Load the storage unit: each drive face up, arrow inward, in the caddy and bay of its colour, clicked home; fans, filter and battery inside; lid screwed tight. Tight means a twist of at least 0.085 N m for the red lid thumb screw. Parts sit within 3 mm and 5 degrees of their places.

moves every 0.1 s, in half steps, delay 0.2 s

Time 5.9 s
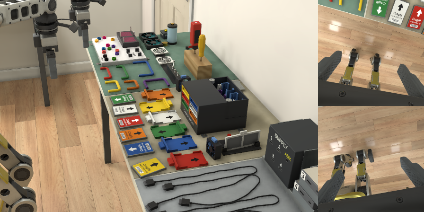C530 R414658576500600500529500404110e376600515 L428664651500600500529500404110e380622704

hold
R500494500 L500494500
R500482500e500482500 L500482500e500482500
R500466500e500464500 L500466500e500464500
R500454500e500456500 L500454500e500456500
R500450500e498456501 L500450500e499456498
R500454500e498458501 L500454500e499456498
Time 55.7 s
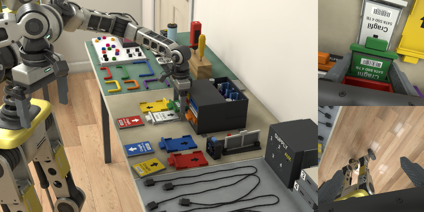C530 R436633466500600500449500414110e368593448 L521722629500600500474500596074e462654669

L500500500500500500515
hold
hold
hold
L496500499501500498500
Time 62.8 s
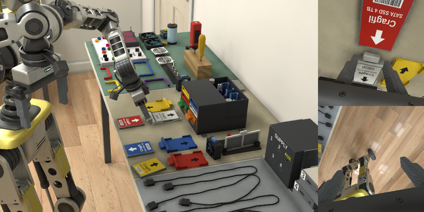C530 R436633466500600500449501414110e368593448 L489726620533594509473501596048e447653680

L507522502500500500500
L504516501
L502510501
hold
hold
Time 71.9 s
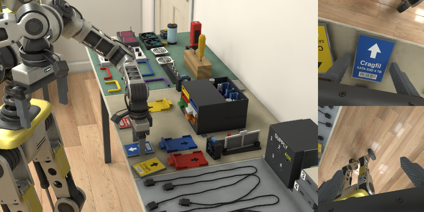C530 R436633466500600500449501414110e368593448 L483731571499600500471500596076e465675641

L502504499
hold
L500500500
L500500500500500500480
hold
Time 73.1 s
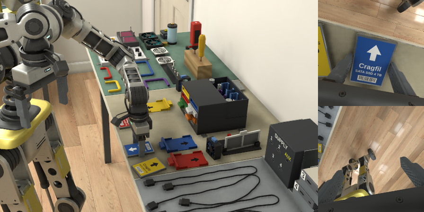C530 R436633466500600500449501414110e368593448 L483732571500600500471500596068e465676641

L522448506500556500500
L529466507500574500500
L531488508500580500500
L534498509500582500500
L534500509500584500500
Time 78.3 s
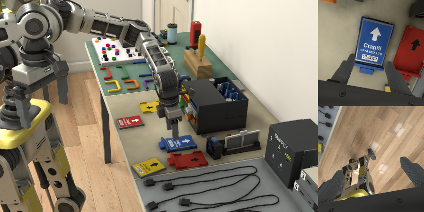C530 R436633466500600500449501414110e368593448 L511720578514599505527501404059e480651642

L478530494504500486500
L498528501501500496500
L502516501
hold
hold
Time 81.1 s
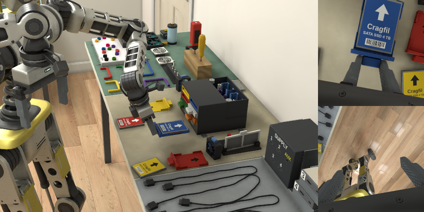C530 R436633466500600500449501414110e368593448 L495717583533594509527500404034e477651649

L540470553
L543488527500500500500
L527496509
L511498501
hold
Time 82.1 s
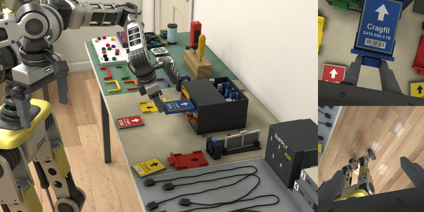C530 R436633466500600500449501414110e368593448 L502707600533594509526500403034e471642664

L540500510
L559500517
L572500519
L576500520
L567498519
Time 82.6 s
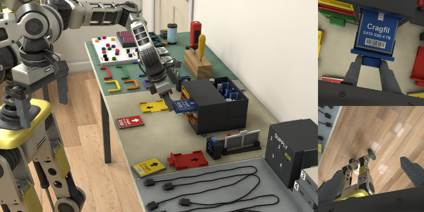C530 R436633466500600500449500414110e368593448 L513707603533594509526500403034e471641664

L556498515
L543498511
L529498508
L523500508
L529498508
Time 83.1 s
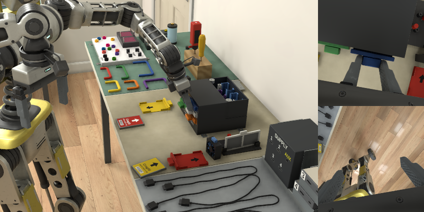C530 R436633466500600500449501414110e368593448 L528707607533594509526500403034e473640662

L530500510
hold
hold
L521500507
L512500505
L502500501
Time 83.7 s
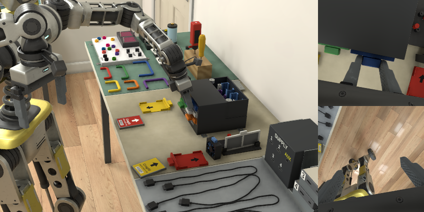C530 R435633466501600500449501414110e368593448 L528707607531595508526500403034e473640661

L496500499
hold
hold
hold
L496500499502500499514
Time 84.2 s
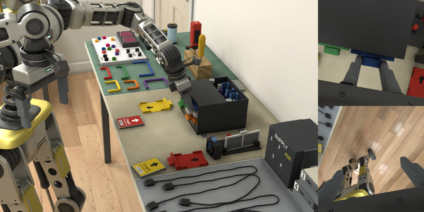C530 R436633466500600500449500414110e368593448 L528707607533594508526500403034e473640662

hold
hold
hold
L489498497
L471494492
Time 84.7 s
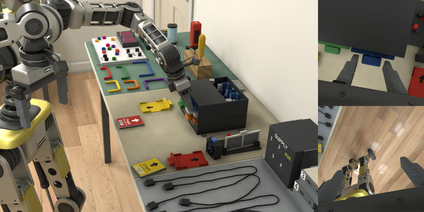C530 R436633466500600500449501414110e368593448 L528707607533594509526500403048e473640662

L446496492499500502503
L424502496498500507500
L410510506497498511507
L407520516494498516500
L408528521493498521506
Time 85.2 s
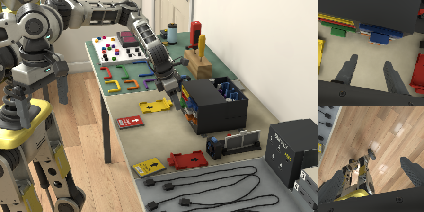C530 R436633466500600500449501414110e368593448 L514707605531595508526500403058e470640665

L409530523493498521500
L409530523495498520507
L409530525495498520500
L411534525495496520505
L417540521495498520500
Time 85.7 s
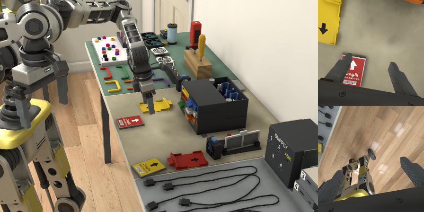C530 R436633466500600500449501414110e368593448 L489714611513599503528499404071e461641675

L438544515496498516500e483500513
L467546509
L488536503499500502500
L496518501
hold
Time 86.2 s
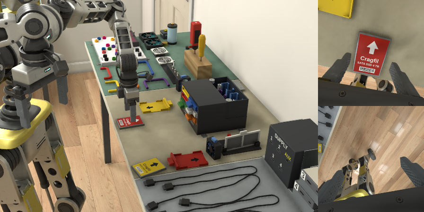C530 R436633466500600500449501414110e368593448 L473725615501600500530500405076e455642679

hold
hold
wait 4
L500510500
L500522500501498502500
L500526500
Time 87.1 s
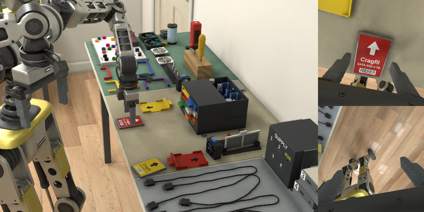C530 R436633466500600500449501414110e368593448 L473726615501600500530499404076e455642679

L500522500
L500516500
L500510500
hold
L500502500
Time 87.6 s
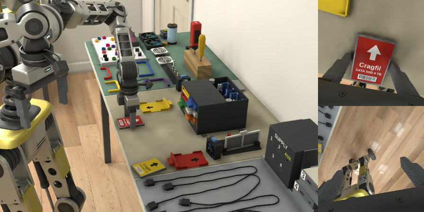C530 R436633466500600500449501414110e368593448 L473732615500600500530500405076e456645678

L500500500500500500480
L500500500
hold
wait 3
L500478500
L503456497
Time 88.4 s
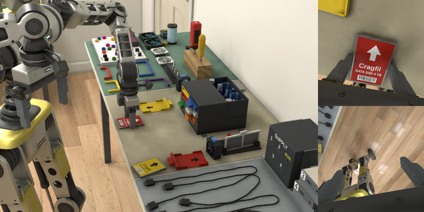C530 R436633466500600500449501414110e368593448 L473733615500600500530500405068e456645678

L521444478
L542446455500502500500
L559466436
L570488424500502500500
L573498419500504500500
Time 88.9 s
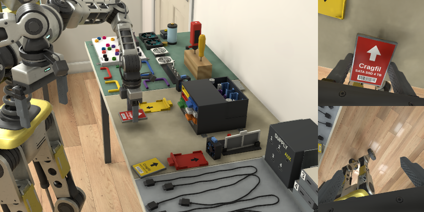C530 R436633466500600500449500414110e368593448 L477722611500600500530500405068e459643676

L575500419
L573500419499502498500e553508415
L573500419499502498500
L573500419500504500500
L573500419
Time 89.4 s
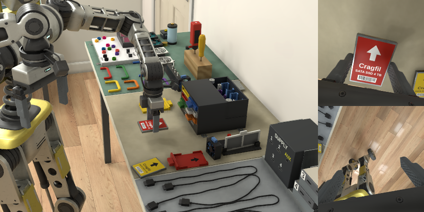C530 R436633466500600500449500414110e368593448 L499720587499600500527500404068e477648650

L575498419499502498500
L576498421499502498500
L572502424499502498500
L568508429499502498500
L547522452499502498500
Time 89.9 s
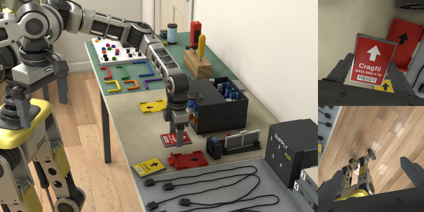C530 R436633466500600500449500414110e368593448 L517720567499600501525501403068e483649628

L523536477
L509530495
hold
L501502502
hold
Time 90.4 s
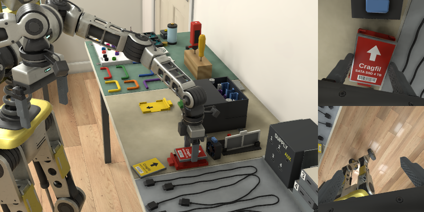C530 R436633466500600500449500414110e368593448 L528726556499600500524500403068e482651608

hold
hold
L500508500
L499518498
L499520498
L499514498
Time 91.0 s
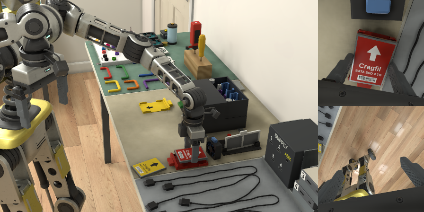C530 R436633466500600500449501414110e368593448 L528728556499600500524500403068e482652608

L500512500
L500512500
L500510500
hold
L500500500
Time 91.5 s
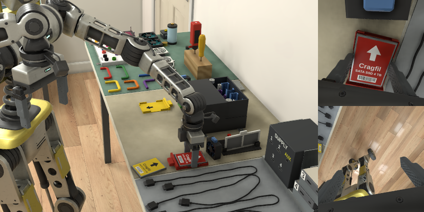C530 R436633466500600500449501414110e368593448 L528732556499600500524500403068e481654605

L500500500499500498500
hold
hold
L500502500500500500510
L500502500500500500506
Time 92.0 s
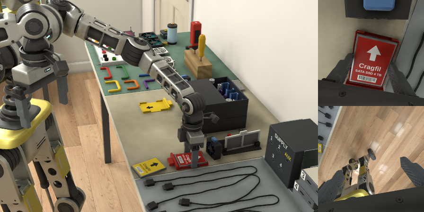C530 R436633466500600500449501414110e368593448 L528732556500600500524500403068e481654606

hold
hold
L502496499
L502482499
L498466501500500500495
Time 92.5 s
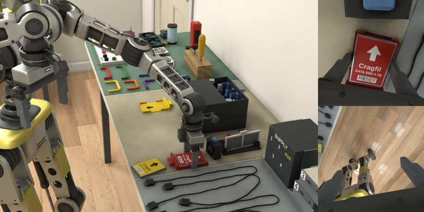C530 R436633466500600500449501414110e368593448 L528732556500600500524500403074e480654606

L485450498500500494500
L467444493504500484490
L444458486508500475500
L429482482508500469491
L426502481507502467500
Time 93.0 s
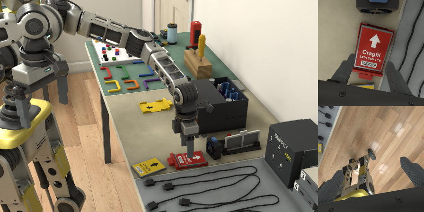C530 R436633466500600500449500414110e368593448 L523721555508600502524500403059e483649614

L435512483506500469500
L462524490505500480500
L489532497504500491500
L500522500
L502508501
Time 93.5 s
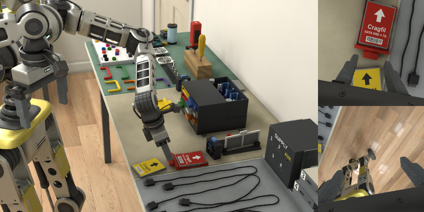C530 R436633466500600500449501414110e368593448 L508723551533594508523500403050e484649616

hold
L500500500
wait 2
L502510501
L507522502
L509526502
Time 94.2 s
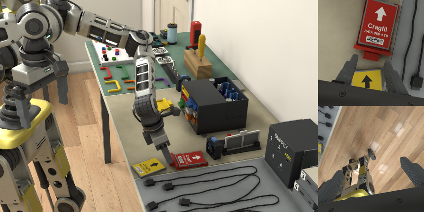C530 R436633466500600500449500414110e368593448 L508725551533594508523500403050e483651615

L506524500
L504516501
L504510501
hold
hold
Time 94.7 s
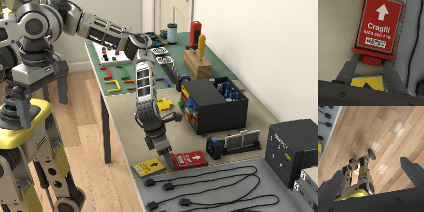C530 R436633466500600500449501414110e368593448 L510731552533594508523500403050e482653614

L498500501500500500473
hold
L500500500
hold
hold
